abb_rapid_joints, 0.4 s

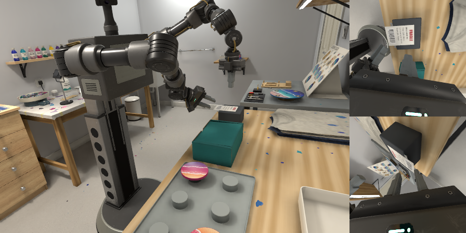R joints 94 -8 -124 109 -10 -57 -117, 467 186 111, 57 67 -48, -62 -4 -79, 34. L joints 120 18 -126 90 -65 30 -124, 569 193 209, -2 0 -100, 97 -24 -2, 0. Torso joints 723. Base. Camera 816 -762 449, -48 80 -37, 87 49 -8
T_ROB_R: MoveAbsJ [94.3,-7.9,-124.4,109.4,-9.7,-57.2,-117.4], vmax, fine, tool0;
T_ROB_R: g_MoveTo 34.0;
T_ROB_L: MoveAbsJ [120.4,17.7,-125.5,90.3,-64.8,29.9,-123.8], vmax, fine, tool0;
T_ROB_L: g_MoveTo 0.0;
Set_torso [722.8];
Set_base [0.0,0.0,0.0];

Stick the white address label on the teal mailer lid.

T_ROB_R: MoveAbsJ [86.8,-8.2,-122.2,99.9,-6.2,-52.8,-127.4], vmax, fine, tool0;
T_ROB_L: MoveAbsJ [120.3,17.9,-125.5,90.6,-64.7,29.6,-123.7], vmax, fine, tool0;
T_ROB_L: g_MoveTo 2.7;
Set_torso [724.2];
